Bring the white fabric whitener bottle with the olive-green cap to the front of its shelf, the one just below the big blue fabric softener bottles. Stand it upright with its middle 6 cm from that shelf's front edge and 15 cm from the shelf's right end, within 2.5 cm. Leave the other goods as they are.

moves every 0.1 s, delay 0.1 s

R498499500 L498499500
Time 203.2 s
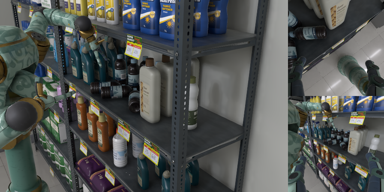C522 R439576446517507598598491484083t500451596i500549597e379606396 L457586559542591498491502400083t500550596i500451597e386544595

R498501500 L498501500
R499507500e501509502 L499507500e499503499
R499514500e502518502 L499514500e499509498
R499520500e501523502 L499519500e499514498
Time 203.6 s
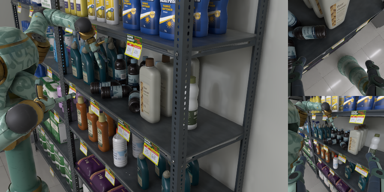C522 R439580446517507598598492484083t500451596i500549597e379610396 L457590559542591498491502400083t500550596i500451597e386546595

R498525500e499525503 L499524500e500515498
R498524500e499524503 L498525500e500517498
R498520500e500522501 L498521500e499518499
R499520500e500522501 L498520500e500518499
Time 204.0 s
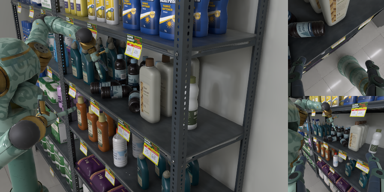C522 R439590446517507598598492484083t500451596i500549597e379621397 L457600559542591497491502400083t500550596i500451597e386553594

R499521500e500522501 L498520500e500518499
R499520500e500521501 L499519500e500518499
R498518500e501520500 L499518500e500517499
R498518500e501520500 L499519500e500517499
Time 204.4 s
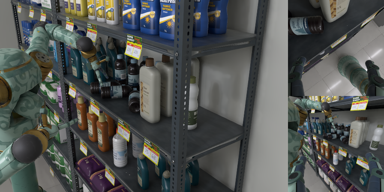C522 R439599446517507598598492484083t500450596i500549597e379630398 L457609559542591498491502400083t500550596i500451597e386561593

R498519499e501521500 L498519500e500518499
R499520499e501521501 L498519500e499516498
R499517500e502520500 L499517500e499512497
R498510500e503516498 L499511500e498510496
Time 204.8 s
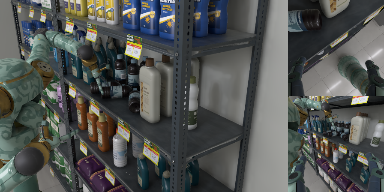C522 R439608446517507598598492484083t500450596i500549597e380639398 L457618559542591498491502400083t500550596i500451597e385568592

R498504500
hold
hold
hold
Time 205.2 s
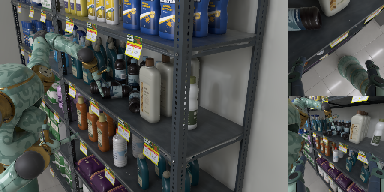C522 R439609446517507598598492484083t500450596i500549597e380641397 L457618559542591498491502400083t500550596i500451597e385569592

L500500500
L510500499499499498500
L521500498497498495500
L533499494496497493500
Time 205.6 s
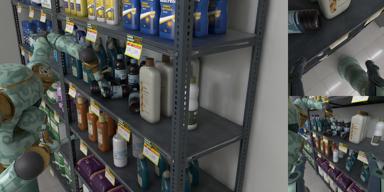C522 R439609446517507598598492484083t500450596i500549597e380641397 L462619559545589496492500400083t500550596i500451597e389571593

L540499488495495491500
L541498479494494489500
L538496470495493489500
L531495466496491490500
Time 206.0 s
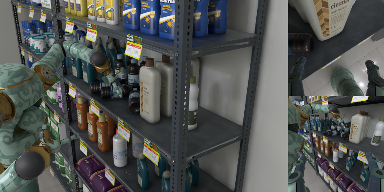C522 R439609446517507598598492484083t500450596i500549597e380641397 L480618550558581494500493400083t500550596i500451597e410587597

L526494464496490490500e563575480
L525493460498489491500e564557465
R498499499 L525491456500488491500
L526491458502486492500e556516451
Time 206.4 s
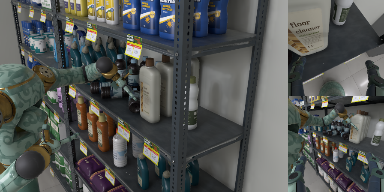C522 R439609446517507598598492484083t500450596i500549597e380641397 L492615533569572502516488402083t500550596i500451597e438612582

L529491465505485493500e546495456
L533492477507485494500e535482465
L538493489508486495500e526476472
L540494500507487495500e518475479
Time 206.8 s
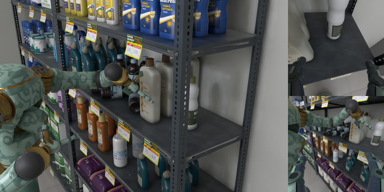C522 R439609445517507598598492484083t500450596i500549597e380641397 L507611522572565524536494407083t500550596i500451597e454606566

L540496508507489496500e512477484
L532498512506492497500e508479489
L522498511504494498500e504485494
L511498507e502494496
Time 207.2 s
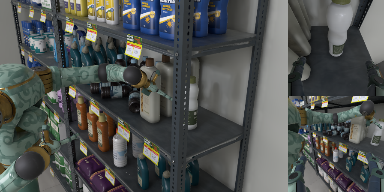C522 R439609445517507598598492484083t500450596i500549597e380642397 L522610526571558540549500413083t500550596i500451597e457597561

L503499503e501499498
L499500501500500499500e500499500
Le500499500
hold
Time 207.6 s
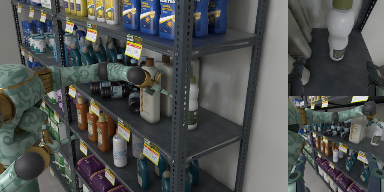C522 R439609445517507598598492484083t500450596i500549597e380641397 L523610527571558540549500413083t500550596i500451597e458597561

L499499501t500498500i500504500
L505499504501500499500t500492503i500512504
L512500507502501497500t500499500i500502500
L520501511502502495500t500492502i500512502
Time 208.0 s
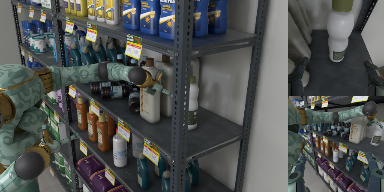C522 R439609445517507598598492484083t500450596i500549597e380641397 L526610528572556541549501413076t500545598i500458599e458597561

L527500515502502494500t500479502i500532499
L529500516503501495500t500499500i500501500
L527500515503501496500t500508497i500487497
L522499513501501497500i500479497
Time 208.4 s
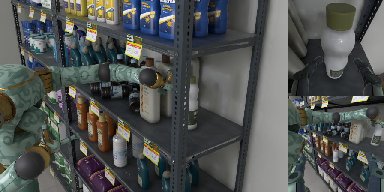C522 R439609445517507598598492484083t500450596i500549597e380641397 L539610534577549541547500412063t500540599i500466600e459597559

L518499512500501498500
L513499509
L509499506
L504499503
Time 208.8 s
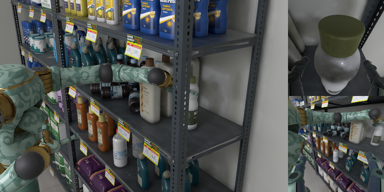C522 R439609445517507598598492484083t500450596i500549597e380642397 L546610538578547541546500411081t500546596i500455597e460597556

L500499501
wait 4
L498499501
L497499501
hold
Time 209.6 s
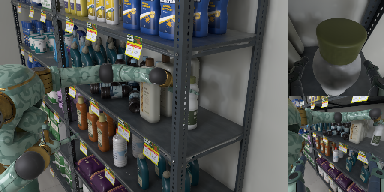C522 R439609445517507598598492484083t500450596i500549597e380642397 L546610538578547541546500411081t500547596i500454597e460597556

L498499501
hold
Lt500497501i500503500
Lt500487500i500511500
Li500511500
Lt500490499i500511499
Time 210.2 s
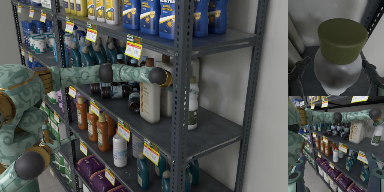C522 R439609445517507598598492484083t500450596i500549597e380642397 L546610538578547541546500411064t500537597i500463597e460597556

Lt500502500i500510499
Lt500494502i500516500
Lt500477499i500534493
Lt500461492i500546481
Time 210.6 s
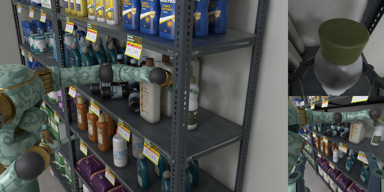C522 R439609445517507598598492484083t500450596i500549597e380642397 L546610538578547541546500411059t500538597i500468597e460597556

hold
L499496500t500460487i500548475
L498492500
L498489500500500499500i500549474
